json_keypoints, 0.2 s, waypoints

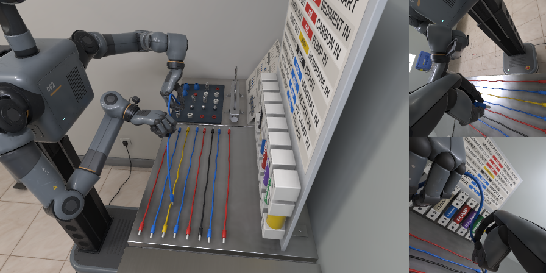R 461 -30 216, 56 -14 -82, 79 -21 58, 0, tips 17 36 108, 24 51 109, 6 45 63, -14 43 56. L 462 130 232, 41 -4 -91, 64 73 25, 5, tips 16 -36 123, 25 -58 125, 6 -57 124, -13 -52 121. Base. Camera 667 -664 791, -10 74 -67, 99 11 -3
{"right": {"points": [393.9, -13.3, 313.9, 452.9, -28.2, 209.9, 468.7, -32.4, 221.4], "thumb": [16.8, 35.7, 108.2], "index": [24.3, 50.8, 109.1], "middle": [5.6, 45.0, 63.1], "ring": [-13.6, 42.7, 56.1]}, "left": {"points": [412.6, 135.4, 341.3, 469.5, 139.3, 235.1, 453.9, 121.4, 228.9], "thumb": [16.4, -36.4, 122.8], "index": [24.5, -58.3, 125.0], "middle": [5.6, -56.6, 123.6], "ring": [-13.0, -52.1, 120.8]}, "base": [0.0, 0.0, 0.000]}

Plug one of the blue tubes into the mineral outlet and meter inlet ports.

{"right": {"points": [394.4, -4.0, 307.8, 452.9, -19.7, 203.7, 469.1, -23.9, 215.4], "thumb": [19.2, 49.3, 100.9], "index": [23.3, 39.0, 100.5], "middle": [5.6, 44.5, 63.5], "ring": [-13.4, 42.6, 56.4]}, "left": {"points": [416.1, 132.4, 403.7, 467.2, 135.0, 294.6, 455.3, 119.4, 290.6], "thumb": [19.4, -55.4, 115.8], "index": [23.5, -44.3, 120.0], "middle": [5.6, -52.3, 121.7], "ring": [-13.2, -51.6, 120.7]}}
